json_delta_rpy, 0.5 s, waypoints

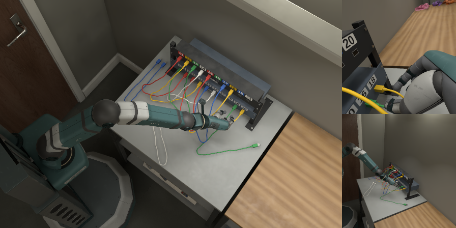R 722 -352 945, 78 19 -59, 18 -98 -7, 10, tips 15 29 124, 15 65 125, 7 43 74. Base. Camera 129 -672 2480, 25 30 -92, 75 -66 -1

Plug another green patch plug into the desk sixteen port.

{"arm": {"position": {"x": -3.2, "y": -15.4, "z": -7.2}, "rotation": {"roll": -0.2, "pitch": 0.3, "yaw": -1.0}, "grip": 0.03, "thumb": {"thumb_x": 0.0, "thumb_y": 5.0, "thumb_z": 0.0}, "index": {"index_x": 0.0, "index_y": -5.0, "index_z": 0.0}, "middle": {"middle_x": 0.0, "middle_y": 0.2, "middle_z": 0.3}}}
